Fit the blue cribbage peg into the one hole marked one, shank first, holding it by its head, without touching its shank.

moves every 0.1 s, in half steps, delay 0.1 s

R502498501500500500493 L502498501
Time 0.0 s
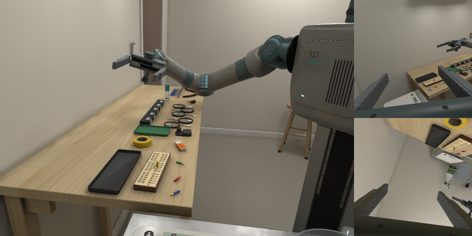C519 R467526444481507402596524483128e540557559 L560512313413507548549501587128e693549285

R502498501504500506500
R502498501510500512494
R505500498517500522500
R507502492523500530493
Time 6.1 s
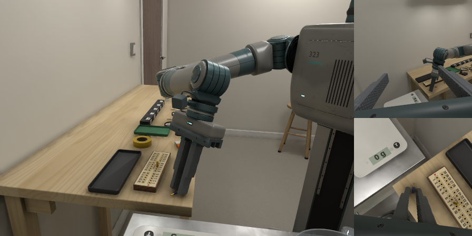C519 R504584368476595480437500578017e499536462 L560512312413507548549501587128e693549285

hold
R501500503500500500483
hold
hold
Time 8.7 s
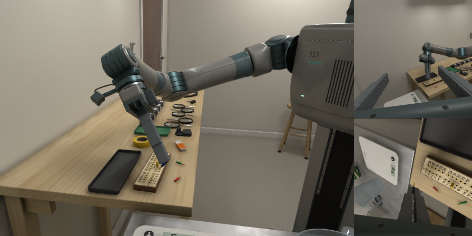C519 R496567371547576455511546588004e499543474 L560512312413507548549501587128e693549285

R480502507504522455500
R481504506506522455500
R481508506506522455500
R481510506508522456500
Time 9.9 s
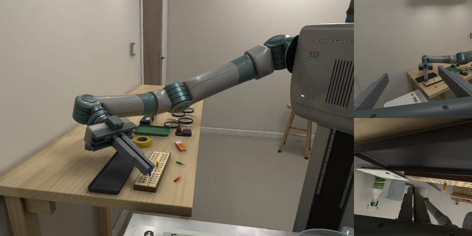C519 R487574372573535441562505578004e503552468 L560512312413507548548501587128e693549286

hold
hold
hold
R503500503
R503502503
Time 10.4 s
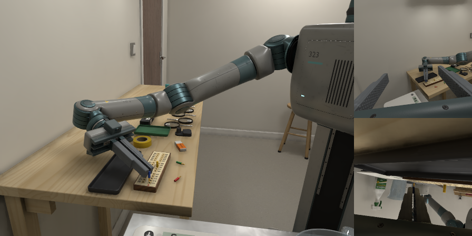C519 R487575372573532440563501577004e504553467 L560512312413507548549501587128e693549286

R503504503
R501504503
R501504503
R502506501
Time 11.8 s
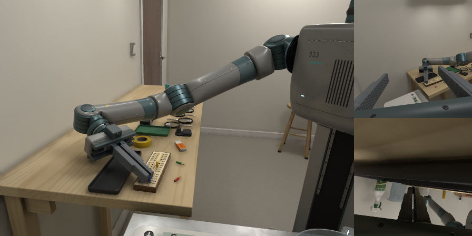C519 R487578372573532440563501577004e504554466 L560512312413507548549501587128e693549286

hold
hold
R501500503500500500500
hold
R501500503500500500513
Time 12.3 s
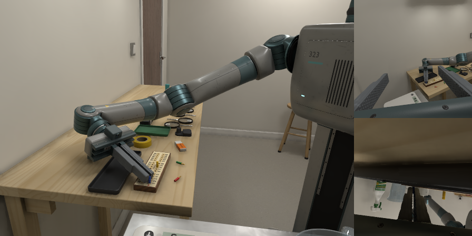C519 R487578372573531440563501577004e504554466 L561512312413507548549501587128e693549286

hold
R501498503
hold
R500490506
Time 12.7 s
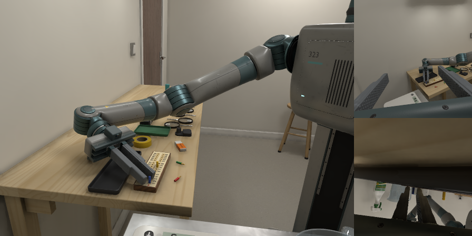C519 R487579372573531440563500577017e504554466 L560512312413507548549501587128e693549285

R494480511
R485460518
R473438526
R466420532500500500523
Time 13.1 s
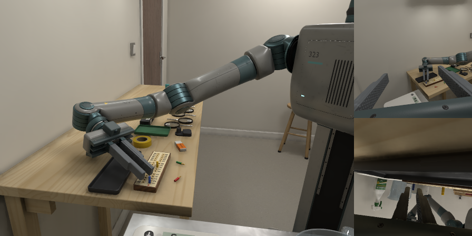C519 R485575374573532440563501577017e504553467 L560512312413507548549501587128e693549286

R461412536
R462412537
R463416535
R472432528
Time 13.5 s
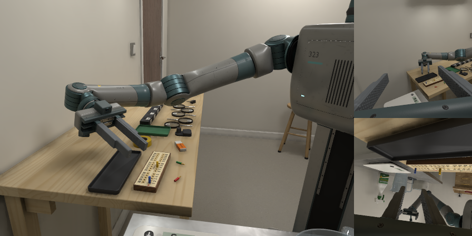C519 R479562379573532440564500577040e500545468 L560512313413507548549501587128e693550286

R483458517
hold
hold
hold
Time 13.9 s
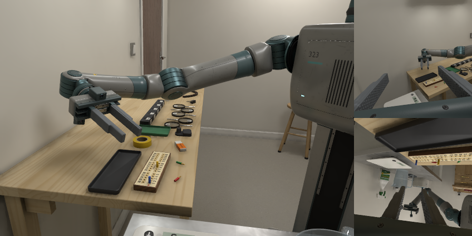C519 R476555381573532440564500577040e498539468 L560512312413507548549501587128e693550286

hold
hold
hold
hold
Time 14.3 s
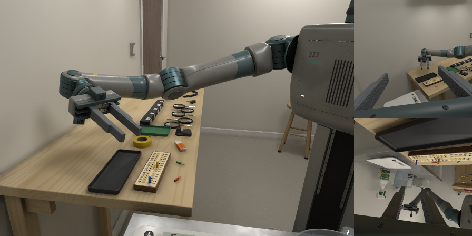C519 R476555381573532440563500577040e498539468 L560512312413507548549501587128e693550286

hold
hold
hold
hold
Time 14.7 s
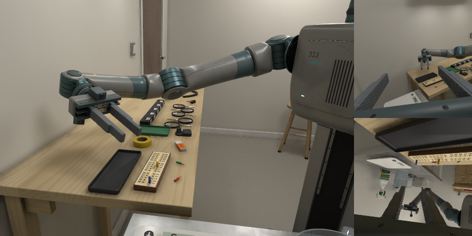C519 R476555381573532440563500577040e498539468 L560512312413507548549501587128e693550286

done
